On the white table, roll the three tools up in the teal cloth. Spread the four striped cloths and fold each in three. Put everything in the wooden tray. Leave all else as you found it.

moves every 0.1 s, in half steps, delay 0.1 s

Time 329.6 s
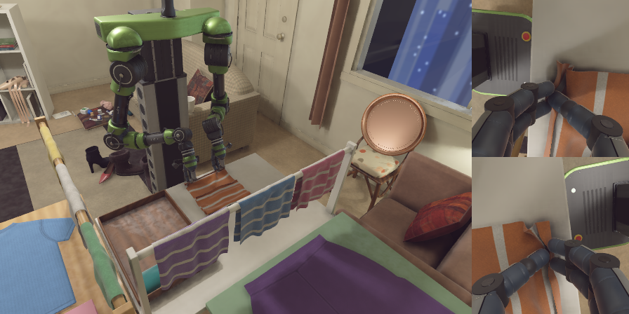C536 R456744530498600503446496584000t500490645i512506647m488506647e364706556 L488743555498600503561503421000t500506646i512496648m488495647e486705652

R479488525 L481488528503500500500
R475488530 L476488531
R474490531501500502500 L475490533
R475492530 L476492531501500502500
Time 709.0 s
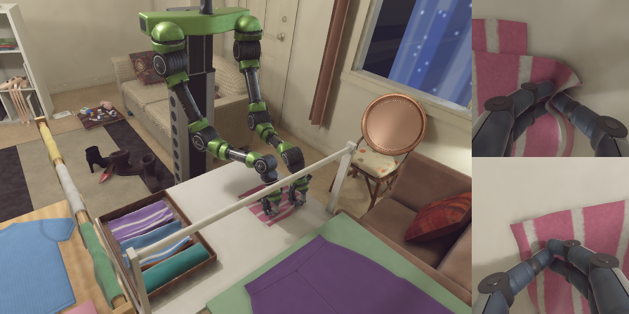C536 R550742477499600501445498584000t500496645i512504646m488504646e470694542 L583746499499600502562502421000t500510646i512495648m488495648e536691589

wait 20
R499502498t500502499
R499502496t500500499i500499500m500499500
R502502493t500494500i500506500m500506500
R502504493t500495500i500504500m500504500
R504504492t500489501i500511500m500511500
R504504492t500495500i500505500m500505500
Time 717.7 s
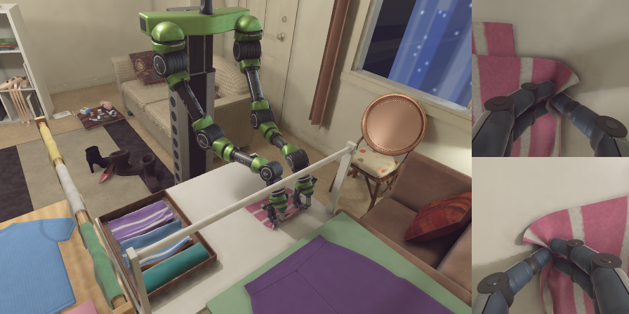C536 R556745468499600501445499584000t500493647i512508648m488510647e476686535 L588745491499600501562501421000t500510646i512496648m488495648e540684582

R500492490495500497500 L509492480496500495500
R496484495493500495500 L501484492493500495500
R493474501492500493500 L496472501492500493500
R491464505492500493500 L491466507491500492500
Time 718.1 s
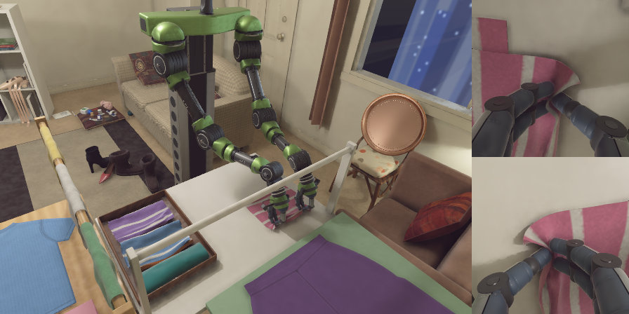C536 R557742467502600498445503584000t500493647i512508647m488510647e475687535 L590742489501600498562498421000t500510646i512496648m488495648e540683581

R489458509491500492500 L488460514491500492500
R486458514489500493500 L484458518489500493500
R479454519489500493500 L479454525491500495500
R476452524491500495500 L474452531492500493500
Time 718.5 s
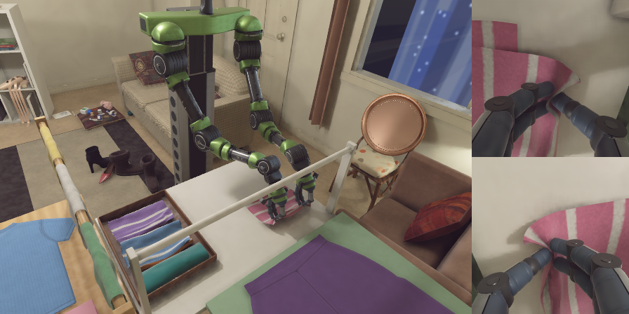C536 R555735469506600492446510583000t500493647i512508647m488510647e471691539 L588736491505600493562491422000t500510646i512496648m488495648e537689587

R469450532492500493500 L469448538492500493500
R469448535492500493500 L464450541492500493500
R469456535492500493500 L467456539492500493500
R475464530 L473464534
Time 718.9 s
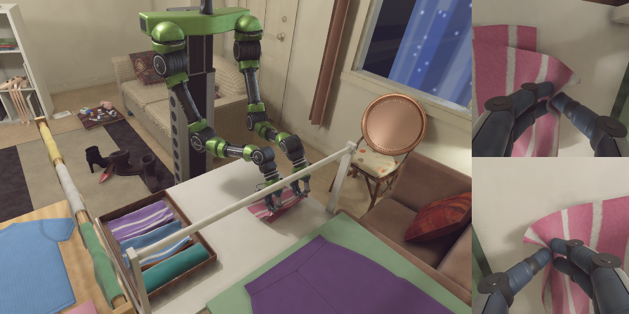C536 R551727474510599487446516583000t500493647i512508647m488510647e466697544 L583727497509599488561485422000t500510646i512496648m488495648e533695594

R482478519 L482478522498500497500
hold
R494498502500500500500 L494498502
hold
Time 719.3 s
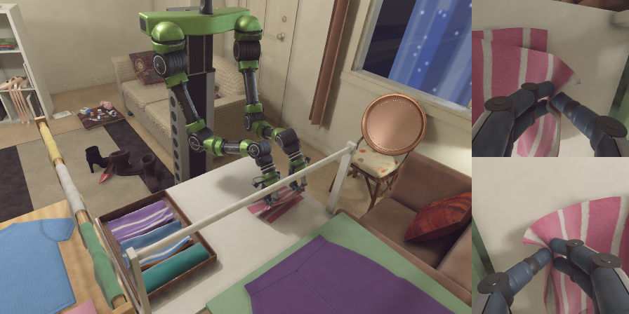C536 R549724476510599486446517583000t500493647i512508647m488510647e464698546 L581724500510599486561483423000t500510646i512496648m488495648e531697596

hold
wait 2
R497502500 B499500500
B490498500
B475495500
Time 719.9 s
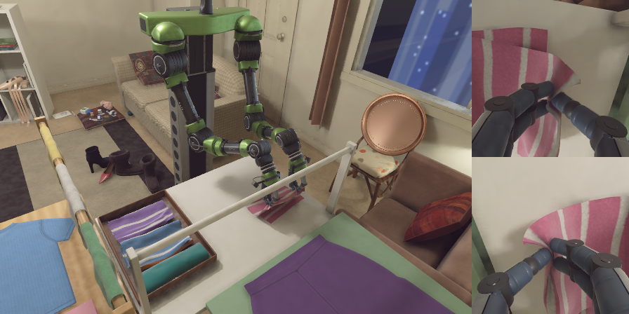C536 R549724476510598486446517583000t500493647i512508647m488510647e463698547 L581724500510599487561483423000t500510646i512496648m488495648e530697597

B461493500
B455492500
B459493500
B472494500
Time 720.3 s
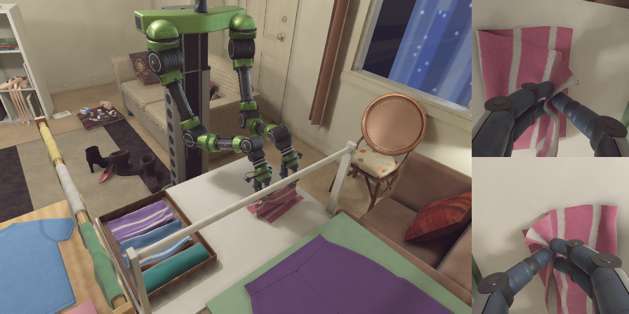C536 R537723488511598486446518582000t500493647i512508647m488510647e451698559 L569723512511598486561483423000t500510646i512496648m488495648e518697609

hold
hold
hold
L497500500
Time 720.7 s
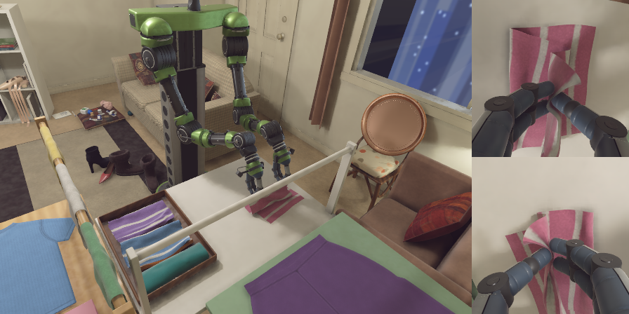C536 R534725490510599486446517583000t500493647i512508647m488510647e449698560 L566725514510599487561483423000t500510646i512496648m488495648e516697610

hold
hold
hold
hold
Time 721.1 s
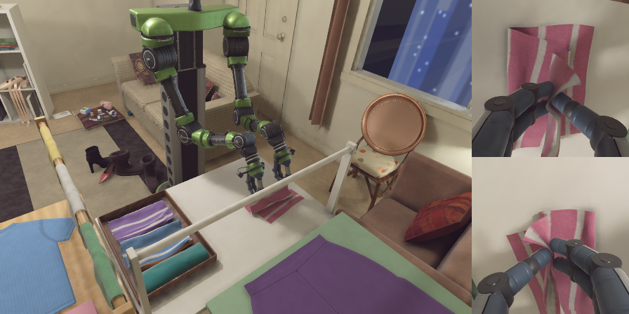C536 R534724490511598486446517583000t500493647i512508647m488510647e449698560 L566724514510599486561483423000t500510646i512496648m488495648e516697610

hold
hold
hold
R490494510499500498500 L492494509499500498500
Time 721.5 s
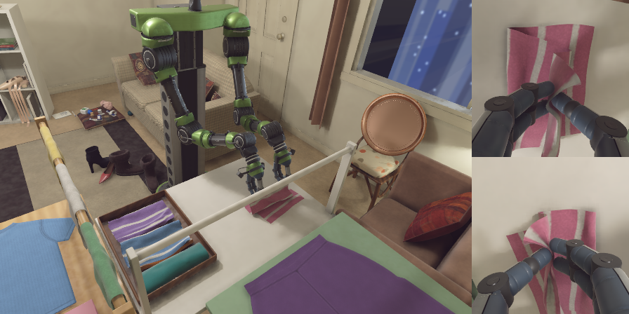C536 R534724490510598486446517583000t500493647i512508647m488510647e449698560 L566724514510599486561483423000t500510646i512496648m488495648e516697610

R486486521498500497500 L486486521498500497500
R477478539495500497500 L479478537493500495500
R470474549493500495500 L471474551493500495500
R465476556492500493500 L469474558492500493500
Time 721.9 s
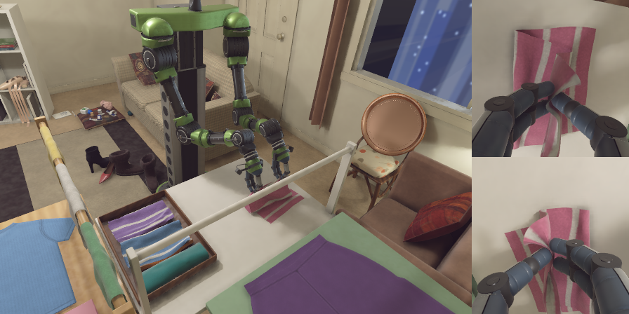C536 R532721495512598484447520582000t500493647i512508647m488510647e446701564 L563721519512598484561480423000t500510646i512496648m488495648e514700615

R464478557492500493500 L466478560492500493500
R462484558492500493500 L463484560492500493500
R459490558492500493500 L459490558492500493500
R456500558491500495500 L456498558492500493500
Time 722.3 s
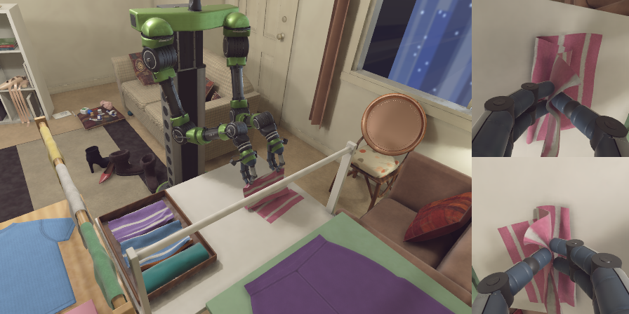C536 R526718504516596479448526581000t500492647i512508647m488510647e438705571 L558718528516596479560474424000t500510646i512496648m488495648e509705624

R455506556491500495500 L455506556491500492500
R452514556489500493500 L455514556491500492500
R454518557491500492500 L454520557491500495500
R454524557492500493500 L454524557491500495500
